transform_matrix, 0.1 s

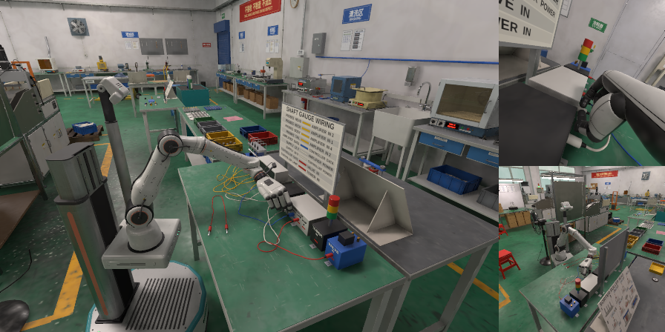R 747 23 855, 41 -25 -88, 35 -85 40, 0, tips 23 53 154, 26 79 157, 9 64 89, -14 61 80, -31 60 72. Base. Camera 557 -963 1554, 1 91 -42, 100 -1 0
matrix: 0.846 0.345 0.406 0.747 0.465 -0.851 -0.245 0.023 0.261 0.396 -0.881 0.855; gripper: 0.000; thumb: 0.023 0.053 0.154; index: 0.026 0.079 0.157; middle: 0.009 0.064 0.089; ring: -0.014 0.061 0.080; little: -0.031 0.060 0.072
base: 0.000 0.000 0.000

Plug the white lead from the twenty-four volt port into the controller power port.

matrix: 0.844 0.351 0.405 0.748 0.470 -0.848 -0.245 0.024 0.258 0.398 -0.881 0.855; thumb: 0.027 0.067 0.147; index: 0.029 0.064 0.148; ring: -0.014 0.061 0.079; little: -0.031 0.059 0.072
